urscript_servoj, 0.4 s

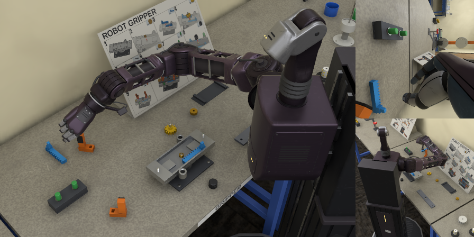R joints 64 45 -62 98 55 -50 -33, 619 -136 116, 63 -20 -75, 33 94 2, 10, tips 13 23 105, 13 55 105, 5 37 62, -8 34 55, -18 33 50. Torso joints 644. Base. Camera 314 755 1046, -1 -72 -70, -100 1 0
servoj([1.1208, 0.7854, -1.0785, 1.7103, 0.9680, -0.8718, -0.5802])
rq_move(223)
set_thumb([0.013, 0.023, 0.105])
set_index([0.013, 0.055, 0.105])
set_middle([0.005, 0.037, 0.062])
set_ring([-0.008, 0.034, 0.055])
set_little([-0.018, 0.033, 0.050])
set_torso([0.644])
set_base([0.000, 0.000, 0.0000])

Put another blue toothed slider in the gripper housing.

servoj([1.1504, 0.6375, -1.0663, 1.5114, 0.6910, -0.9890, -0.3305])
rq_move(224)
set_index([0.012, 0.056, 0.105])
set_middle([0.005, 0.037, 0.063])
set_base([0.000, 0.000, 0.0001])
